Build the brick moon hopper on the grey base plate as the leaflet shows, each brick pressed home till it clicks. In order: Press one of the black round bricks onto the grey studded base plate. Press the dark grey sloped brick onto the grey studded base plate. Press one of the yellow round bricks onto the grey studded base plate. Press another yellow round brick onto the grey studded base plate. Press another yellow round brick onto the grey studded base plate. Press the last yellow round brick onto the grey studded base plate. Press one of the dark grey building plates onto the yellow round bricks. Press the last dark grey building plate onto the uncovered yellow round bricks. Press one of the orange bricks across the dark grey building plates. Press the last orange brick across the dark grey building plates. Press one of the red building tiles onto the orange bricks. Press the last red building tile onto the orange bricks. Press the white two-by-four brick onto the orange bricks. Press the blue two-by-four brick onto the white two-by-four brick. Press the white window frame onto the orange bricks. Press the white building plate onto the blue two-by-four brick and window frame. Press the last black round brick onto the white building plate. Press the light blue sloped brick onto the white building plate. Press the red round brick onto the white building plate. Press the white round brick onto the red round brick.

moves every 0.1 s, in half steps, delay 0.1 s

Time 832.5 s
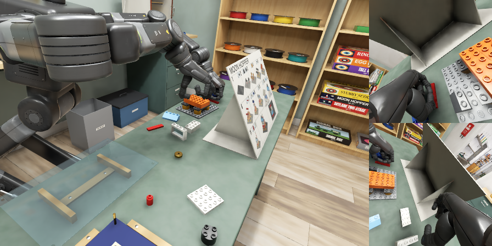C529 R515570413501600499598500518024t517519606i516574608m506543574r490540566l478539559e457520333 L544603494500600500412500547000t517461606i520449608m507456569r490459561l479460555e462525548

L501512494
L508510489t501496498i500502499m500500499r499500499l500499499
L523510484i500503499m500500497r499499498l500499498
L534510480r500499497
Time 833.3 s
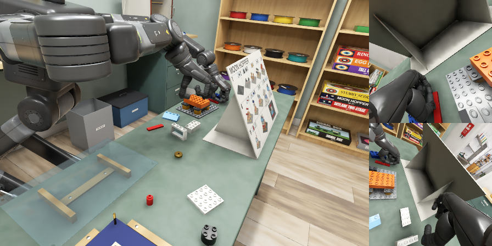C529 R515570413501600499598500518024t517519606i516574608m506543574r490540566l478539559e458520333 L551604490500600499412500547000t517461605i520450606m507456565r490458558l478459553e467528541

L495496497
L495484497t501496499
L495466497t501500500i499498500m500501502r500501501l501500501
L495456497t500507502i498489501m500501505r500501502l501502503
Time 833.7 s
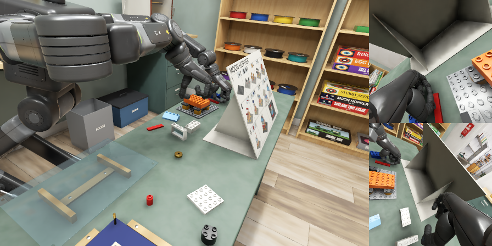C529 R515570413501600499598500518024t517519606i516574608m506543574r490540566l478539559e458520333 L552604490500600500412500547000t517461606i520450607m507455565r490458558l478459552e467527540

L495470497t500510499i498484500m500500506r500502507l500500504
L496488497t499511501i498486501l500501503
Li499492500m500499503l500500502
Lm500501504r500500502l500500502
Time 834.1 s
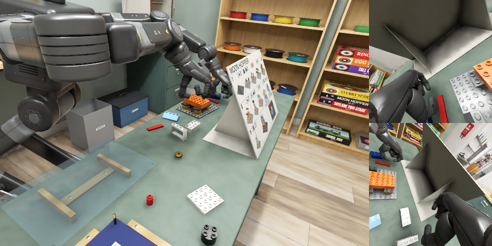C529 R515570413501600499598499518024t517519606i516574608m506543574r490540566l478539559e457520333 L552598490500600500412500547009t517470606i518435607m507456571r490460564l478460556e467524541

L495500497t500502500l500500502
L495496497
L495488497l500500501
L495474497500494500500l501500501
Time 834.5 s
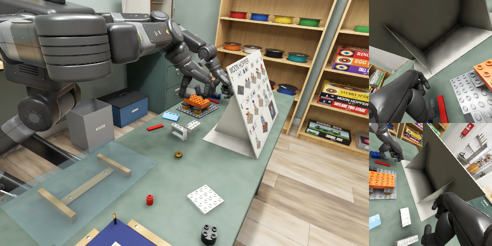C529 R515570413501600499598500518024t517519606i516574608m506543574r490540566l478539559e458520333 L552598490500600500412500547014t517474607i517432608m507457574r490460566l478461558e466524541

L495456497500486500500
L495452497502472500500
L495462497502456500500e506458481
L495478495502444500500
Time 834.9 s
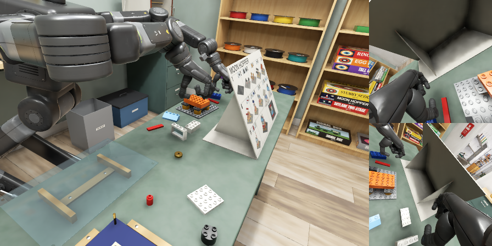C529 R515570413501600499598500518024t517519606i516574608m506543574r490540566l478539559e457520333 L552590490500600500408500538014t517474607i517432608m507457575r490460566l479461559e466519542

L495490497500436500500
L495498497500432500500
L496500499500430500500
L495500497500432500500e526500450
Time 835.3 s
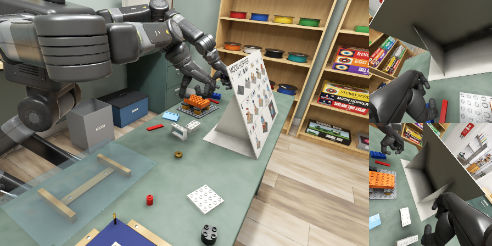C529 R515570413501600499598500518024t517519606i516574608m506543574r490540566l478539559e458520333 L552587490500600500400500497014t517474607i517432608m507457575r490460566l479461559e467512536

L495502497500432500500
L495500497500434500500
L495502497500436500500
L496502497502446500500e523514445
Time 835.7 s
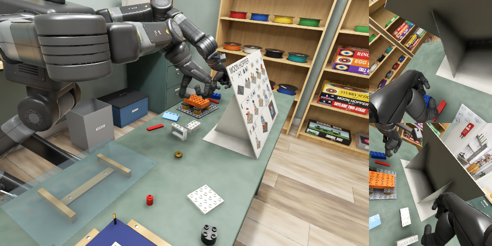C529 R515570413501600499598499518024t517519606i516574608m506543574r490540566l478539559e457520333 L551587490500600500412500452014t517474607i517432608m507457575r490460566l479461559e472511527

L495504497502458500500
L496508497500474500500
L496516499500488500500
L496520499
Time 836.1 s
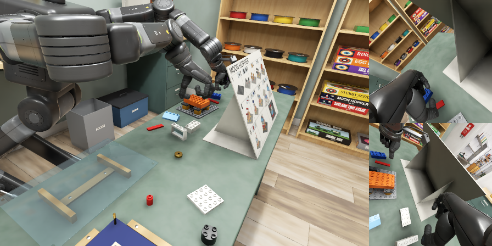C529 R515570413501600499598500518024t517519606i516574608m506543574r490540566l478539559e458520333 L551588490500600500431500428014t517474607i517432608m507457575r490460566l479461559e475512519

L496518497
L496510497
hold
hold
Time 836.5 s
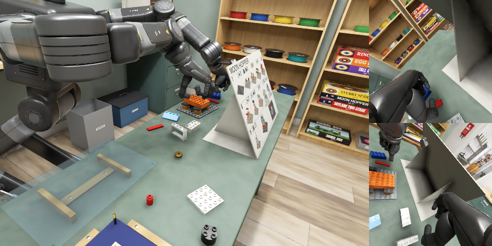C529 R515570413501600499598500518024t517519606i516574608m506543574r490540566l478539559e458520333 L551591490500600500432500427014t517474607i517432608m507457575r490460566l479461559e475514519

hold
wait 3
L498494498t501495500i501505500
L496484499500502500500
L494464499500508500500i500505500
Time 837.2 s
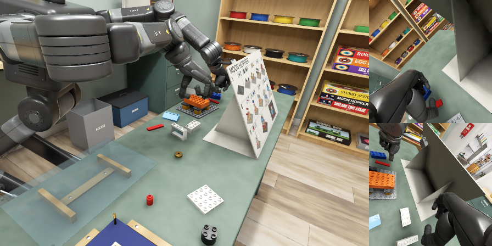C529 R515570413501600499598500518024t517519606i516574608m506543574r490540566l478539559e458520333 L551590490500600500432500427011t517472607i518435608m507457575r490460566l479461559e475514519

L492452500500520500500t500498500i500505500
L492454500500536500500i500505500e480476539
L487468504500552500500t500498500i501505500e478484551
L485484505500560500500t500497500i501505500e473498562
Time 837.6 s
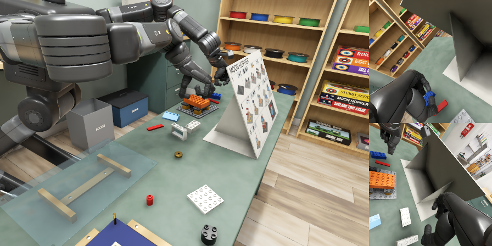C529 R515570413501600499598500518024t517519606i516574608m506543574r490540566l478539559e458520333 L550582491500600500420500440004t518468607i518441608m507457575r490460566l479461559e473509524

L485494505500566500500t500496500i501505500e473510564
L485502505500568500500t500496500i500505500e474516560
L485502505498568500500i500504500e472518558
L483500505498568500500t500497500i500503500e475524552
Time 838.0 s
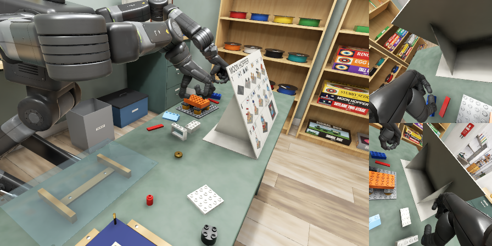C529 R515570413501600499598500518024t517519606i516574608m506543574r490540566l478539559e457520333 L548581492500600500402500482000t518464607i519447608m507457575r490460566l479461559e466507536

L483498505500568500500t500497500e477522544
L483500505500564498500t500496500
L485504503500560498500t500495499
L487514502500548500500t500499499i500502499
